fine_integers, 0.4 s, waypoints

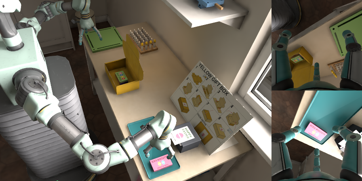R 484 -500 110, 0 1 -100, 100 6 0, 95, tips 0 -55 146, 48 28 147, -48 28 147. L 399 389 190, 0 -2 -100, 0 100 -2, 142, tips 0 82 147, 71 -41 147, -71 -41 147. Base. Camera 194 -874 1036, 27 61 -74, 92 -39 2
48366,-50000,11026,-21525,-22831,-71,9492,0,-5538,14629,4839,2766,14689,-4781,2772,14679,39945,38886,19031,22,31407,-381,14210,0,8236,14668,7084,-4100,14670,-7077,-4080,14667,0,0,0

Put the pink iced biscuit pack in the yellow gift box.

48414,-53273,9216,-22655,-21790,10,9566,0,-5563,14629,4872,2817,14684,-4787,2783,14668,39948,38884,19040,19,31415,-381,14157,0,8295,14651,7032,-4086,14702,-7078,-4076,14676,17,-11,-3
